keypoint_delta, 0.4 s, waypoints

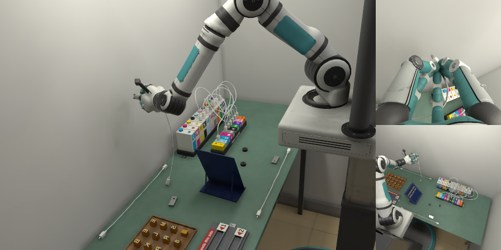R -232 552 1287, -52 21 83, 83 35 43, 5, tips 0 -10 141, 12 -5 149, 9 7 143, -8 7 143, -11 -4 149. Base. Camera 1775, -5 48 88, 99 10 0

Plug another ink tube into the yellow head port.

R538520507492507491482493492t500504498i476509484m490492493r509492493l525510481 B500500500
